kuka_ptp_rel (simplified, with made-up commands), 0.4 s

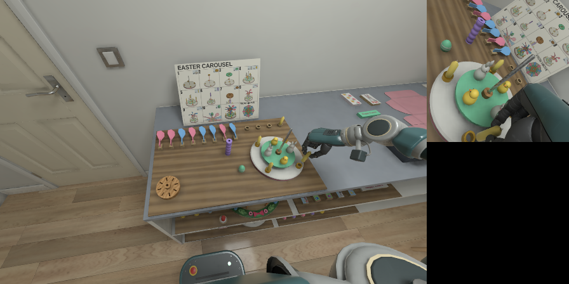R joints 65 99 -84 105 117 -42 -48, 406 -426 119, 0 -1 -100, 80 61 0, 3, tips 15 33 124, 16 57 126, 7 45 62, -10 43 56, -22 42 51. Torso joints 754. Base. Camera 125 -17 619, 61 -9 -78, -15 -99 0

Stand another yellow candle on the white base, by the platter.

PTP_REL {A1 0.72, A2 0.31, A3 -2.75, A4 0.98, A5 -0.27, A6 2.06, A7 -0.45}
GRIP(0.0)
